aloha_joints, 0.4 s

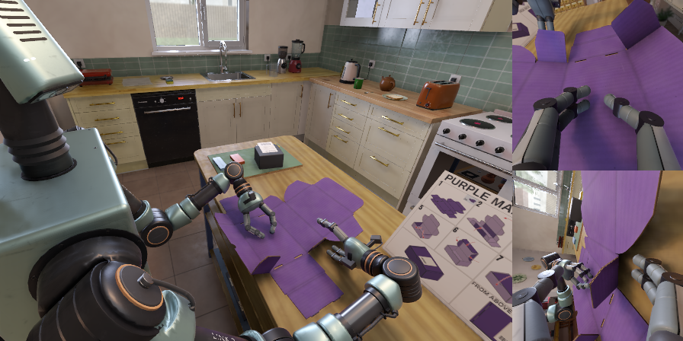R joints 34 15 69 83 -92 85, 609 -142 919, 14 93 -34, 26 -37 -89, 100, tips 0 -59 145, 12 58 146, -12 58 147. L joints 18 -5 96 54 -103 3, 498 16 871, 2 -83 -55, -96 15 -25, 19, tips 0 18 145, 12 -18 147, -12 -18 147. Torso joints 644. Base. Camera 114 -441 1473, 50 69 -52, 82 -58 3
[0.309, -0.083, 1.680, 0.937, -1.791, 0.053, 0.15, 0.000, 0.018, 0.145, 0.012, -0.018, 0.147, -0.012, -0.018, 0.147, 0.591, 0.266, 1.203, 1.444, -1.606, 1.490, 0.79, 0.000, -0.059, 0.145, 0.012, 0.058, 0.146, -0.012, 0.058, 0.147, 0.644, 0.000, 0.000, 0.000]

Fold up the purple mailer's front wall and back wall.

[0.297, -0.088, 1.654, 0.898, -1.774, 0.021, 0.24, 0.000, 0.032, 0.149, 0.012, -0.018, 0.147, -0.012, -0.013, 0.145, 0.599, 0.210, 1.187, 1.438, -1.579, 1.497, 1.00, 0.000, -0.086, 0.139, 0.012, 0.088, 0.138, -0.012, 0.091, 0.136, 0.643, 0.000, 0.000, 0.000]
